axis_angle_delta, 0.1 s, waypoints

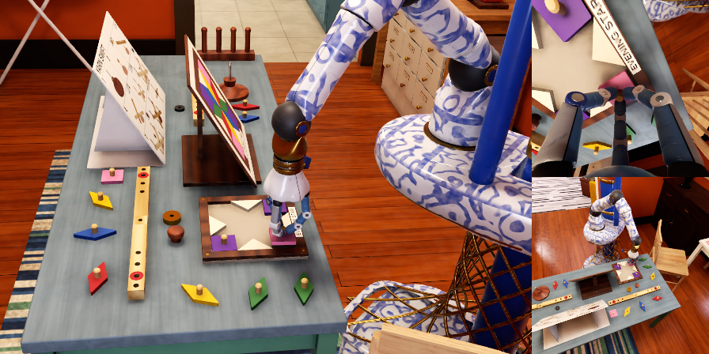R 213 446 49, 1 -1 -100, -95 30 -1, 9, tips 0 -14 145, 11 6 145, -10 6 145. Base. Camera -387 1296 834, 51 -67 -54, -78 -63 4

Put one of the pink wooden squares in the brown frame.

position: 0.1 -0.3 -0.6; gripper: 0.0; thumb: 0.0 0.5 -0.3; index: -0.7 -0.4 -0.5; middle: 0.7 -0.4 -0.5
